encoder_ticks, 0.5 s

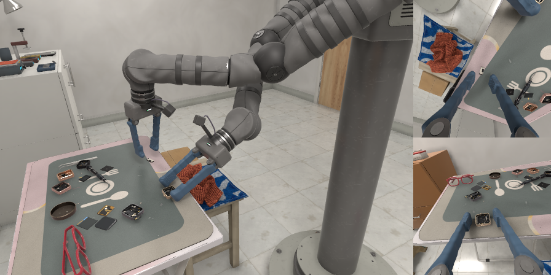R joints 53 -16 -110 51 -4 -45 -67, 573 292 723, 73 51 -45, 57 -82 0, 54. L joints 46 -16 16 52 129 108 105, 679 129 747, 11 -9 -99, 62 78 0, 36. Camera 417 857 1128, 10 -90 -43, -100 -8 -6
2647,1871,801,2627,2004,1530,1284,54,2573,1871,2228,2637,3516,3277,3243,36

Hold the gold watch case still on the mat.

2647,1871,801,2627,2005,1530,1284,54,2573,1868,2254,2582,3536,3191,3288,18
